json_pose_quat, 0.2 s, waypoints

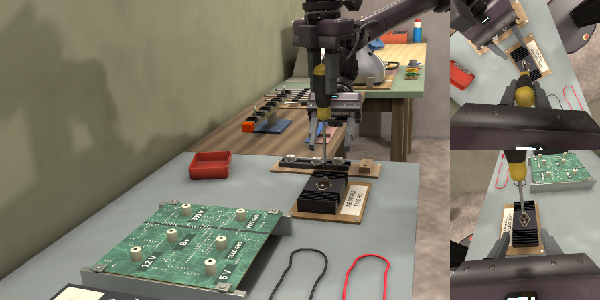R 428 -155 90, 11 78 -61, 99 -14 0, 60. L 438 -87 223, 0 0 -100, -70 72 0, 31. Base. Camera 421 832 397, 21 -93 -30, -98 -20 -8
{"right": {"position": [0.428, -0.155, 0.090], "rotation": [0.286, -0.678, -0.590, -0.333], "gripper": 0.060}, "left": {"position": [0.438, -0.087, 0.223], "rotation": [0.000, -0.377, 0.926, 0.001], "gripper": 0.031}, "base": [0.000, 0.000, 0.000]}

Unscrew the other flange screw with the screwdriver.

{"right": {"position": [0.429, -0.155, 0.089]}, "left": {"position": [0.439, -0.081, 0.225], "rotation": [0.000, -0.133, 0.991, 0.001], "gripper": 0.000}}
